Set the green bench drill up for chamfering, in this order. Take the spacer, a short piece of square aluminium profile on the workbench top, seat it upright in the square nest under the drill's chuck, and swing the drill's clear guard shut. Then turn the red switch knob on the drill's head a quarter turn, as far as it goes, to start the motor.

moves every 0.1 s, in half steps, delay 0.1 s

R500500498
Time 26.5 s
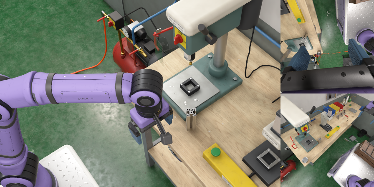C555 R485750395500600500418500442094e383714403

R503514508504500494500
R512534527509498487500
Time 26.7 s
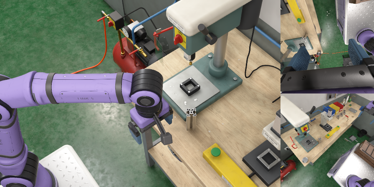C555 R486750395500600500418501442094e383714403

R519556543511494479500
R526574558516494473500
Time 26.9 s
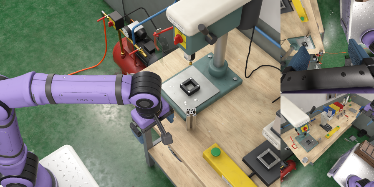C555 R487755399507600504419508441094e382713403

R526582564516494471500
R525584568512492471500
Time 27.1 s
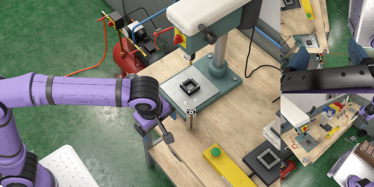C555 R490764406517598510422519441094e379713403

R524584566508492472500
R524584564506492474500
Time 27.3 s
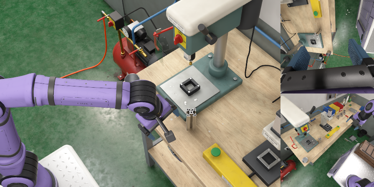C555 R493773414526595514426529439094e377713404

R522588566504490476500
R522588566502490476500
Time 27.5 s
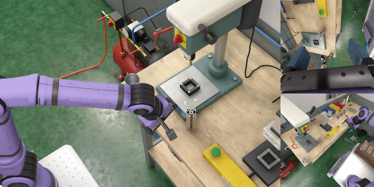C555 R495783420534592517431537437094e377713405

R520588565500490478500
R518588563497490482500
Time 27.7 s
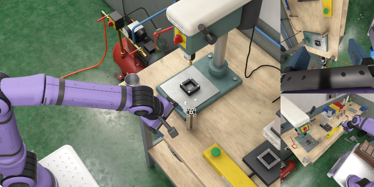C555 R498792428541589518437543435094e379713406

R516590563495490482500
R514590563493490483500
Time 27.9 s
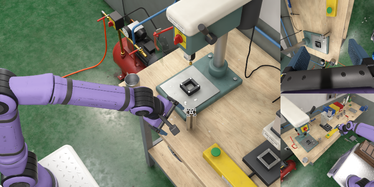C555 R500802435546587519442546432094e383714408

R512588563493488485500
R512590563491488485500
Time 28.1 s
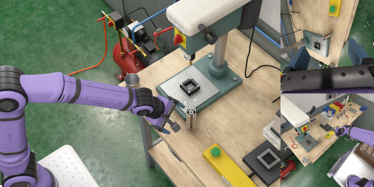C555 R501812442551584518448547429094e388715410

R510586559489488485500
R508580557487488487500
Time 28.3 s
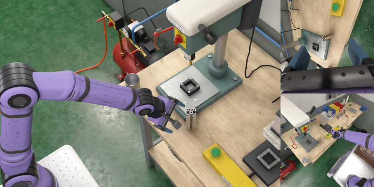C555 R502822449554582518454547424094e395717414

R506576553487488487500
R507574551487488487500
